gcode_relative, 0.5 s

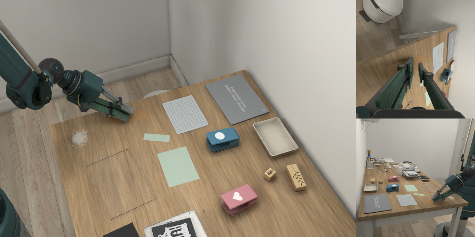R 580 235 789, 68 -20 -71, 68 -20 70, 18. Camera 405 -849 1952, 22 63 -75, 93 -36 -3

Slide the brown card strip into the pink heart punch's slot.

G91 G1 X-0.7 Y22.0 Z-0.5 A-0.4 B-1.2 C-23.5 S19.1
